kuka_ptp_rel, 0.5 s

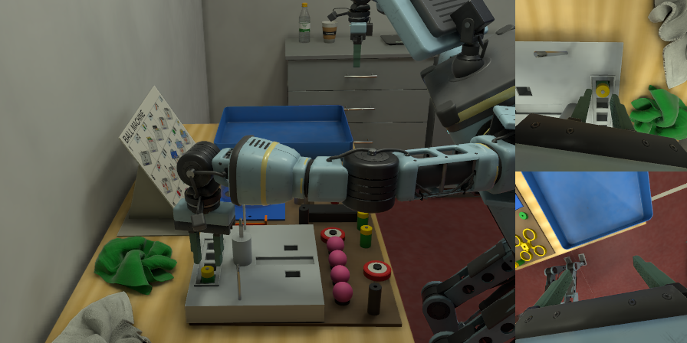R joints 39 119 8 103 122 -98 15, 380 -486 294, 0 0 -100, 0 -100 0, 110. L joints 126 35 -95 44 94 -92 -86, 670 404 103, 0 0 -100, 100 -8 0, 34. Torso joints 347. Base. Camera 408 1302 728, 15 -89 -42, -99 -16 -3

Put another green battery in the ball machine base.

L: PTP_REL {A1 9.89, A2 8.44, A3 -0.92, A4 23.83, A5 4.21, A6 -6.65, A7 15.53}
L: GRIP(38.7)
